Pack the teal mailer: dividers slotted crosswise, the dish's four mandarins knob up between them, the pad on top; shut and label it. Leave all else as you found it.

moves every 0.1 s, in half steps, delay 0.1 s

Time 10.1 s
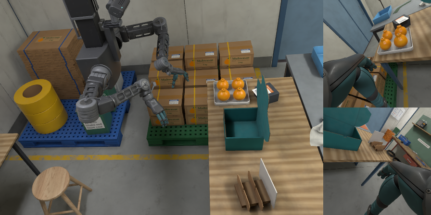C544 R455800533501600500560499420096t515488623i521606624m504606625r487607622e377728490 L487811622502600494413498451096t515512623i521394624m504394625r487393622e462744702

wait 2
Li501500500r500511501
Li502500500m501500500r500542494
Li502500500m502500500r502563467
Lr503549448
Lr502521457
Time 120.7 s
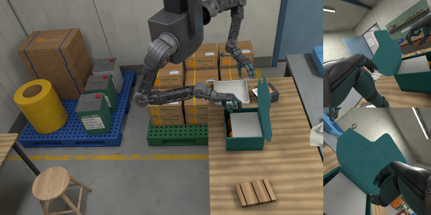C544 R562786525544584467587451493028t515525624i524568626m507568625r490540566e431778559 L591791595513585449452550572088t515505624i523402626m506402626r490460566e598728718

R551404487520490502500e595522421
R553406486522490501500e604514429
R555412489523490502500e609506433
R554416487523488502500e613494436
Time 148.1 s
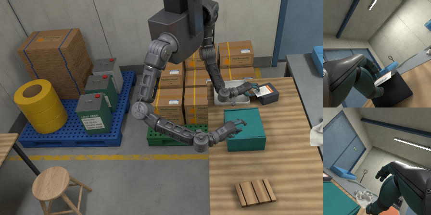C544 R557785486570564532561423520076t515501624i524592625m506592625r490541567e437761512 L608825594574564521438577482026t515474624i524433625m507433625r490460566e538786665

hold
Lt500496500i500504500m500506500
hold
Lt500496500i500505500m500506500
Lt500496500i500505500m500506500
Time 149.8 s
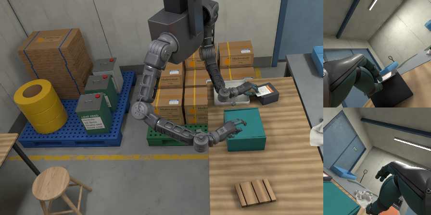C544 R557785486570564532561423520076t515501624i524592625m506592625r490541567e437761512 L608825594574564521438577482003t515464624i524447625m507446626r490460562e538786665

Lr500499498
L501498502
L504474502
L507446503
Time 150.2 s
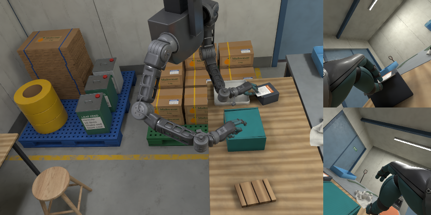C544 R557785486570564532561423520076t515501624i524592625m506592625r490541567e437761512 L608825594574564521438577482002t515464624i524447625m507446626r490459560e538786665

L509424504t500496499i499502499
L508414502t500496499e508498521
L511404502m500502500
L513400501500502500500
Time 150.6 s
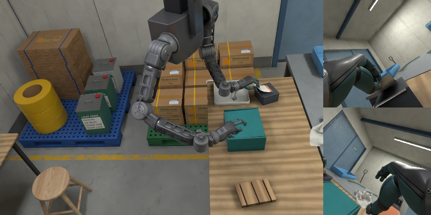C544 R557785486570564532561423520076t515501624i524592625m506592625r490541567e437760512 L609811594573565521438576482000t515461624i523448625m506449625r490459559e539786669

L504418491500510500500
L492442479502520499500
L481466467502530499500e525498524
L476480458499536498500e530496528
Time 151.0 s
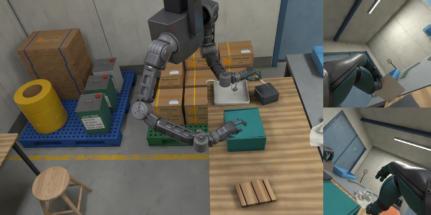C544 R557785486570564532561423520076t515501624i524592625m506592625r490541567e437760512 L610795592575565516437576487000t515461624i523448625m507449625r490459559e540786672

L476486454499538498500e527496528
L473488453500538500500
L474490455500540500500
L476488454500540500500
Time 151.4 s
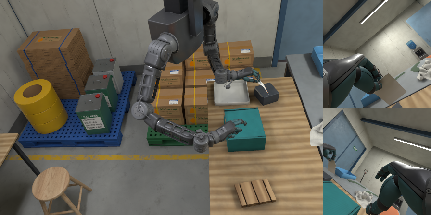C544 R557785486570564532561423520076t515501624i524592625m506592625r490541567e437761512 L605791583576564497436577503000t515461624i523448625m507449625r490459559e545785677

L476488454500540500500
L475490452500538500500
L475492452498538501500
L475492452498540501500
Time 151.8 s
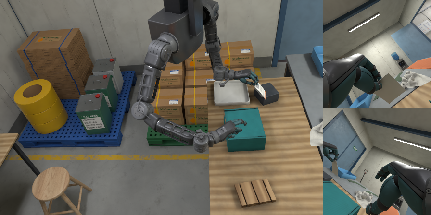C544 R557785486570564532561423520076t515501624i524592625m506592625r490541567e437760512 L599789572573564476439577521000t515461624i523448625m507449625r490459559e550784681

L476492454500540500500
L476494454500540500500
L477496453500540500500e548490508
L478496455498540501500e550488504
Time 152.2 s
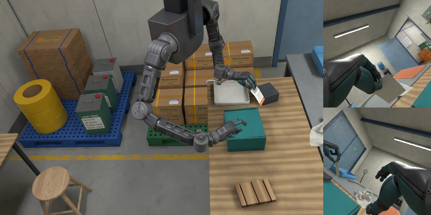C544 R557785486570564532561423520076t515501624i524592625m506592625r490541567e437760512 L594787562563565457447576537000t515461624i523448625m507449625r490459559e557782684

L478496455498540501500e549488502
L478498455500540500500e546486497
L477500453500538500500e547486492
L477500453500538500500
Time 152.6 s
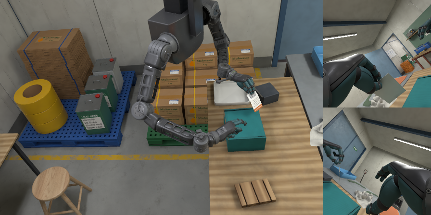C544 R557785486570564532561423520076t515501624i524592625m506592625r490541567e437761512 L588787552548565441459576550000t515461624i523448625m507449625r490459559e567780684

L477500453500540500500
L479500452500540500500
L479500452498540501500
L478500450498540501500
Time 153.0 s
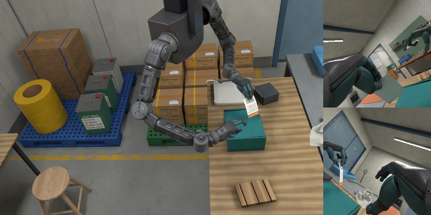C544 R557785486570564532561423520076t515501624i524592625m506592625r490541567e437760512 L583787542531565430475576559000t515461624i523448625m507449625r490459559e576777680

L479502452500540500500
L479502452500540500500
L481500451500538500500
L480500453501536502500
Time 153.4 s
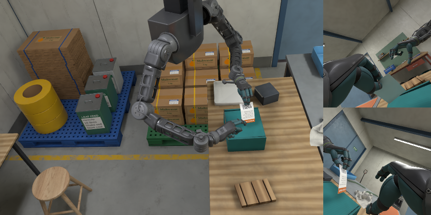C544 R557785486570564532561423520076t515501624i524592625m506592625r490541567e437760512 L578787531510564424492577564000t515461624i523448625m507449625r490459559e586773673

L488500470501524502500
L495500489
hold
hold
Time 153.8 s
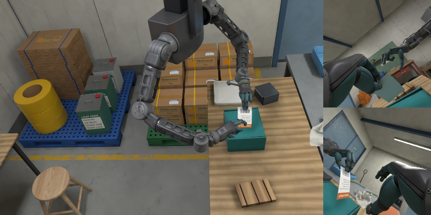C544 R557785485570564532561423520076t515501624i524592625m506592625r490541567e437760512 L575787525497565424503576564000t515461624i523448625m507449625r490459559e593769666

R518510524 L502522499499498498500
R534520550 L502544499499496498500t499496499i500501500
R542526566500498500500 L499556506500496500500
R541524564 L503548508
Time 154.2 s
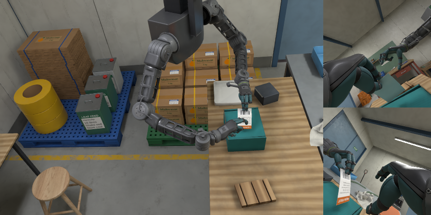C544 R560787490570564532561423520076t515501624i524592625m506592625r490541567e438762513 L575791525498564423502577564000t515461624i523448625m507449625r490459559e589772666

R541524562500498500500 L504544514500498500500
R542526563e523526521 L501542521
R542526563500498500500e526528522 L499546524
R541526562 L501548523
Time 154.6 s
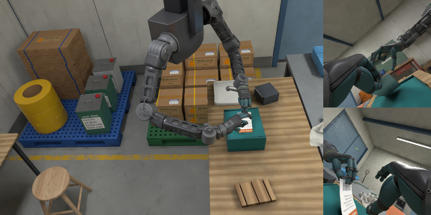C544 R569792503569564533561423521076t515501624i524592625m506592625r490541567e442766517 L575801527499564423501577564000t515461624i523447625m507449626r490459559e578778669

R534528554500498500500 L500546519
R529530546 L499542513
R518536529 L499526506
R510538515
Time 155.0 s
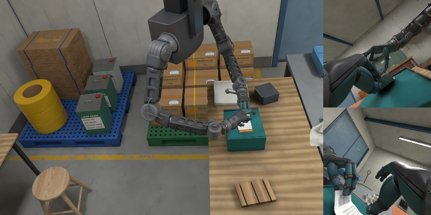C544 R576798515569564534560423522076t515501624i524592625m506592625r490541567e447771520 L575810531499564423501577564000t515461624i523448625m507449626r490459559e568782671

R503540508
R500538504 L501500502
R499526503
R498510501
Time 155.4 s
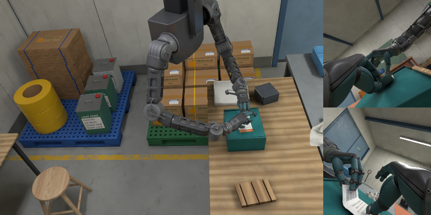C544 R577806517569564534560423522076t515501624i524592625m506592625r490541567e450774524 L575811532499564423501577564000t515461624i523448625m507449626r490459559e567782671

Lt500495498i500502499m499503499
Rt499497500
R500500500 Lt500496499m500502499
R500488500t499496500 Lt500499500i499500500m500501500
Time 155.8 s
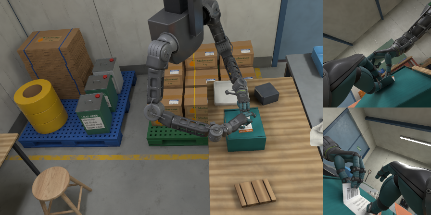C544 R577807517569564534560423522073t515504625i524592625m506592625r490541567e450774524 L575811532499564423501577564000t515461624i523449625m506449626r490459559e567782671

R500476504t500495499 Lt500501500i500498500m500499500
R499474517t500498499 Lt500503500i500496501m500496500
R500484531t500501500 Lt500505500i500494501m500494500
R501504528 Lt500509500i500492500m500490499r500501503
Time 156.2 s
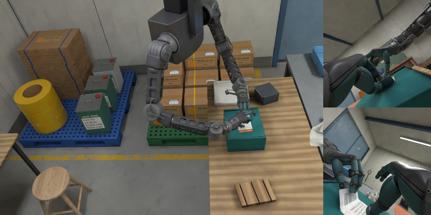C544 R577803518569564534560423522077t515500624i524592625m506592625r490541567e449773523 L575811532499564423501577564000t515463624i523447625m506448626r490459559e567782671

R501520516 Lt500508500r500501505
R502524506 Lt500506500i501496500r500501505
R500518504
R500512500 Lr500500502
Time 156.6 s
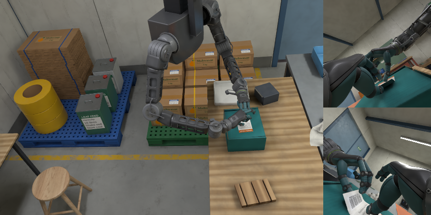C544 R577806522569564534560423522076t515501624i524592625m506592625r490541567e448774525 L575811532499564423501577564019t515472624i523439625m506438625r490460564e567782671

R499512498t500499500
R501510502
Lt500499500
Rt499494499
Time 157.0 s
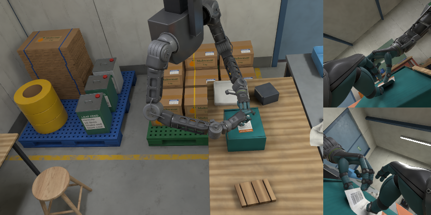C544 R577807522569564534560423522072t516506625i524592625m506592625r490541567e449774525 L575811531499564423501577564020t515473624i524439625m506438625r490460566e567782671

Rt499493499 Lt500499500
Rt499492499 Lt500499500
Rt499491499 L500498504t500499500
Rt498490499 L499498510t500499500
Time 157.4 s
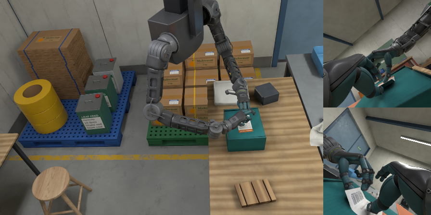C544 R577807522569564534561423522071t516506624i524592625m506592625r490541567e449774525 L575811532499564423501577564019t515472624i524439625m506438625r490460566e567782671

Rt498489499 L500496514
Rt498489499 L501496516t500498500
Rt497488499 L499494517
L501494516
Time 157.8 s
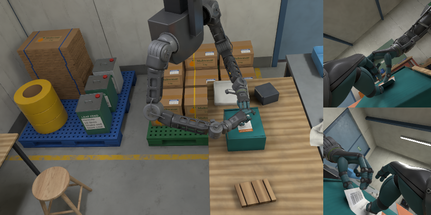C544 R578807522569564534560423522072t517505625i524592625m506592625r490541567e449775525 L575811533499564423501577564018t515471625i524439625m506438625r490460566e567782673

Rt495487498 L500494519
Rt494486497 L501494523
Rt493485497 L500490533
L500482540500498500500t500498499
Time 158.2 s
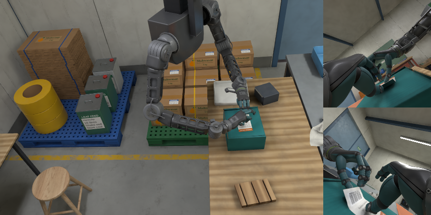C544 R578807523569564534560423521073t517504625i524592625m506592625r490541567e449775525 L575810536499564423501577564017t515470625i524439625m506438625r490460566e567782676

L503460546498492501500t500498500
Rt493485497 L505436546497484499500
L508414542496476500500
L509408537496474500500e499482548
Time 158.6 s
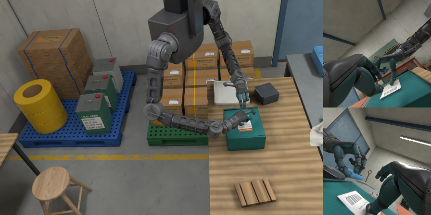C544 R578807523569564535560423521074t517504625i524592625m506592625r490541567e449775525 L576802545503564423498577564015t515468624i524439625m506438625r490460566e568779686

Rt493486497 L506438525496484500500e504488528
R498510497t493486497 L501476509497494499500
Rt493487497
L499500498
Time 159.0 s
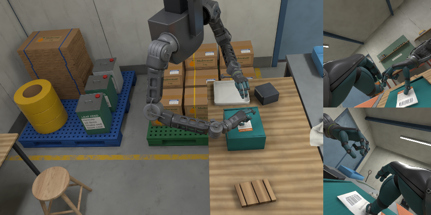C544 R578807523569564535560423521074t516503624i524592625m506592625r490541567e449775525 L578790550512562422490579561015t515468625i524439625m506438625r490460566e568776693

R499506498t492488496 L498498501t500506500i500494500m500495500
R498488501t492489496e497500502 L495490510t500515500i500484500m500485500
R499472510 L488482522
R500472540t498494498 L485478528
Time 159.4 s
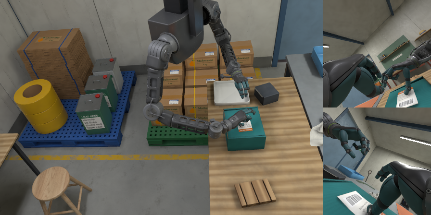C544 R578806523569564534561423522078t512499622i524592625m506592625r490541567e449775525 L577789551512562422490579561027t515474625i524432625m506431625r490460566e568776693

R502488567t504505502 L485476528
R501514558t506508503 L483476530
R501532528t505507503 L485476528
R500526504 L492484517
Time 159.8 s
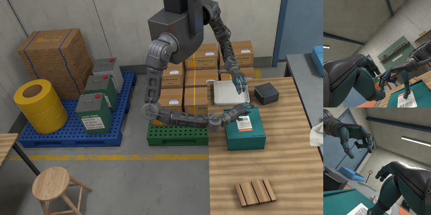C544 R578804533569564534560423522079t513498622i524592625m506592625r490541567e446775527 L574784557512562422490579561045t515483625i524423625m506423625r490460566e569773699

R500508500
R500488500
R498468497t500497500 L500502500
R482446478
